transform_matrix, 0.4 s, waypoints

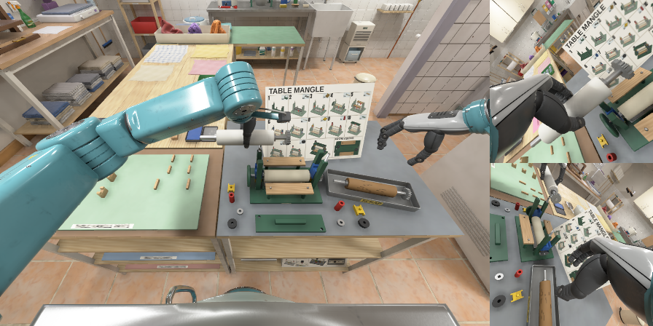R 439 -397 252, 0 0 -100, 77 64 0, 59, tips 15 10 125, 21 83 125, 4 84 126. L 504 -5 245, 0 0 -100, -100 0 0, 36, tips 16 -21 124, 21 -72 125, 5 -72 125. Base. Head 0 50. Camera 117 0 594, 64 0 -77, 0 -100 0
right matrix: -0.638 0.770 0.004 0.439 0.770 0.638 0.001 -0.397 -0.002 0.004 -1.000 0.252; gripper: 0.059; thumb: 0.015 0.010 0.125; index: 0.021 0.083 0.125; middle: 0.004 0.084 0.126
left matrix: -0.001 -1.000 -0.004 0.504 -1.000 0.001 0.001 -0.005 -0.001 0.004 -1.000 0.245; gripper: 0.036; thumb: 0.016 -0.021 0.124; index: 0.021 -0.072 0.125; middle: 0.005 -0.072 0.125
base: 0.000 0.000 0.000
head: -0.001 0.874

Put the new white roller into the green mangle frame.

right matrix: -0.638 0.770 0.005 0.439 0.770 0.638 0.001 -0.397 -0.002 0.004 -1.000 0.252; index: 0.021 0.084 0.125
left matrix: -0.001 -1.000 -0.004 0.504 -1.000 0.001 0.000 -0.005 0.000 0.004 -1.000 0.247; gripper: 0.021; thumb: 0.018 -0.053 0.113; index: 0.020 -0.051 0.119; middle: 0.005 -0.060 0.121
base: -0.001 -0.026 0.001
head: -0.003 0.874
